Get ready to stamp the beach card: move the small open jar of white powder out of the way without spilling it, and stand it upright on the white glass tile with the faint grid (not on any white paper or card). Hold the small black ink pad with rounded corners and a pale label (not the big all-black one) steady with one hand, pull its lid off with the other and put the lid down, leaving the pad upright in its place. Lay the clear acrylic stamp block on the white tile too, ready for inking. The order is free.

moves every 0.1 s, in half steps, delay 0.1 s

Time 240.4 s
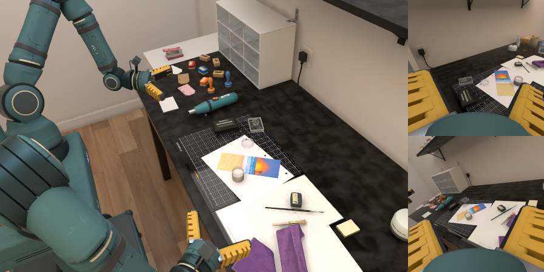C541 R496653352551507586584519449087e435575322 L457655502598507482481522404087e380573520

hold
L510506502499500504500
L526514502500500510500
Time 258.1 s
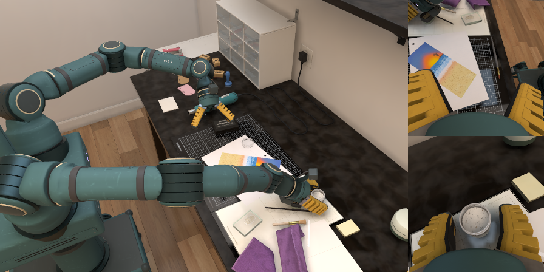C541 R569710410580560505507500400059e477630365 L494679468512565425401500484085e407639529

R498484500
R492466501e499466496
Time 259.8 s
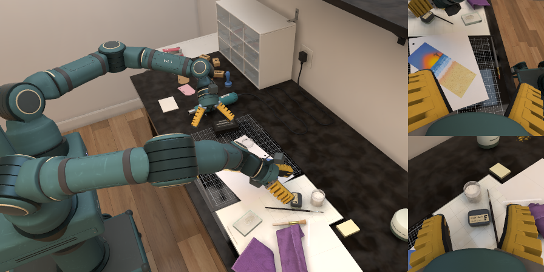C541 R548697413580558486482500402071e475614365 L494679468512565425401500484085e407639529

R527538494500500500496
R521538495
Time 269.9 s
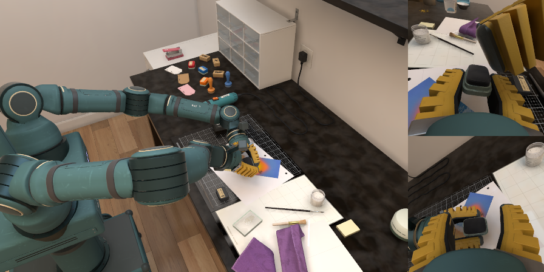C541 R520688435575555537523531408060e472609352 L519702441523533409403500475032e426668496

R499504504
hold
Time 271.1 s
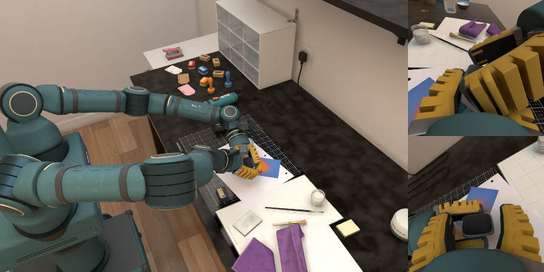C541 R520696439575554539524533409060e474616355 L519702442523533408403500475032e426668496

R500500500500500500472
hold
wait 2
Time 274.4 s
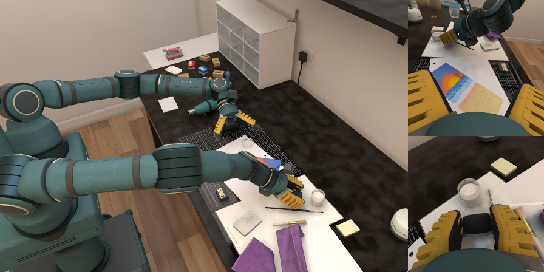C541 R554706411581557485482500402038e477622368 L513688467523533409403500476087e418660513

R500522500
R502516500500500500523
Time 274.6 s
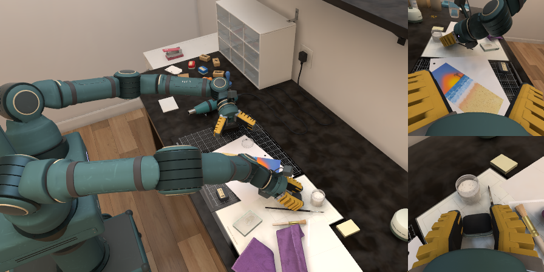C541 R554709411580557485482500402038e477624368 L513688467523533409403500476087e418660513

hold
hold
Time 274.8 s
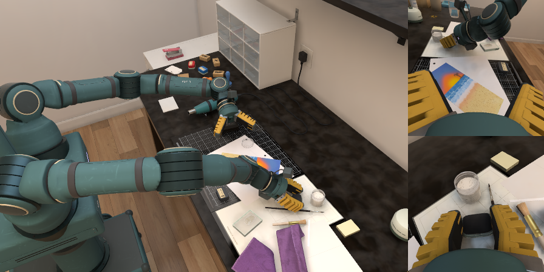C541 R554710411580557485482500402038e477625368 L513688467523533409403500476087e418660513

hold
hold
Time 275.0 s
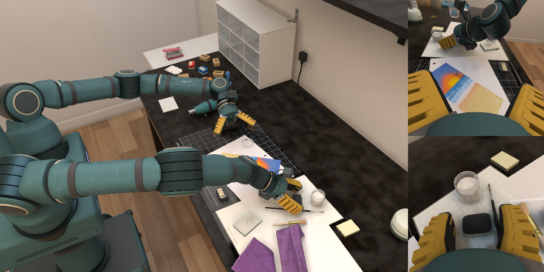C541 R554710411580558485482500402060e477625368 L513688467523533409403500476087e418660513

hold
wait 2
R498482500
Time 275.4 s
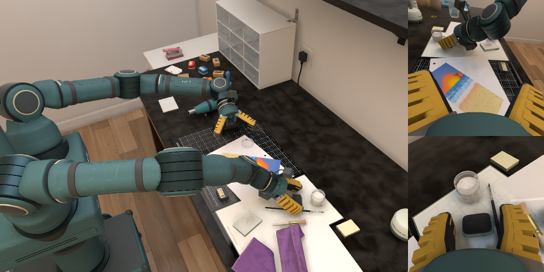C541 R554710411580558485482500402060e477625368 L513688467523533409403500476087e418660513

R494460501500500500503
R481434503 L500498500
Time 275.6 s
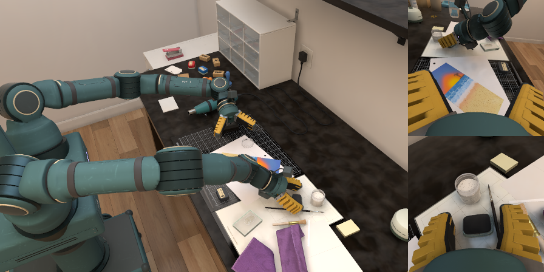C541 R554707411580557485482500402060e477624368 L513688467523533409403500476087e418660513

R468422507500500500515
R460424508
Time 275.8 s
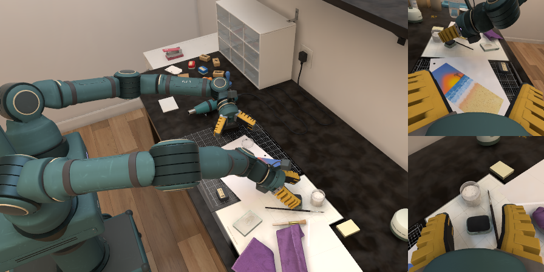C541 R552702411581557485482500402064e476618367 L513688467523533408403500476087e418660513

R458440508500500502511
R465458507
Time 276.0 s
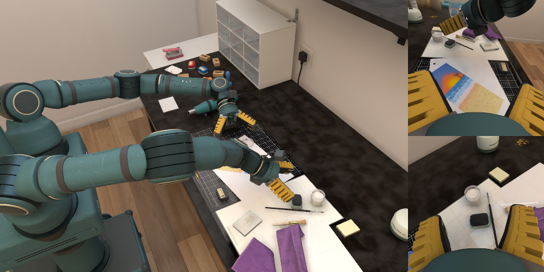C541 R548693412581557485482500402076e474610365 L513688467523533408403500476087e418660513

R475474504
R489488502
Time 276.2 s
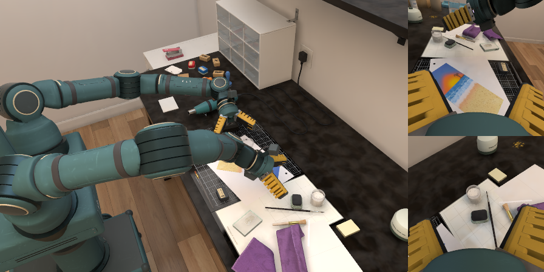C541 R543688413580558485482500402087e473605364 L513688467523533408403500476087e418660513

hold
hold
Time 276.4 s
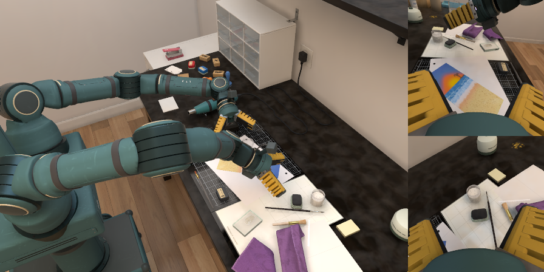C541 R542687413580558485482500402087e472604364 L513688467523533408403500476087e418660513

hold
hold
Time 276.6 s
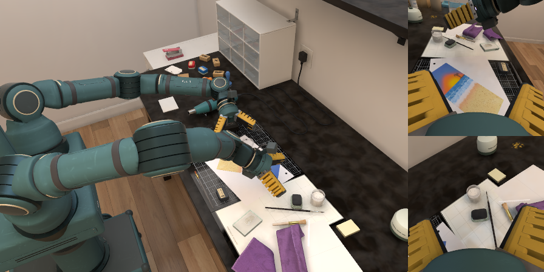C541 R542687413580558485482500402087e472604364 L513688467523533409403500476087e418660513

hold
hold
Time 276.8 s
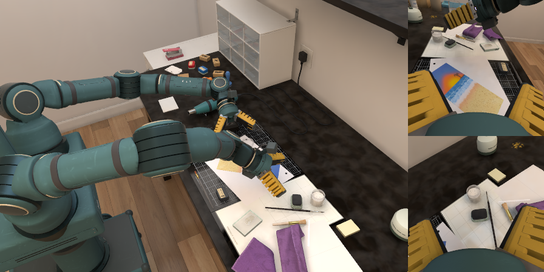C541 R542687413580558485482500402087e472604364 L513688467523533409403500476087e418660513

hold
hold
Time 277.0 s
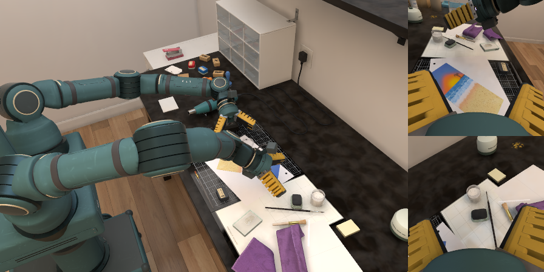C541 R542687413580558485482500402087e472604364 L513688467523533409403500476087e418660513

done
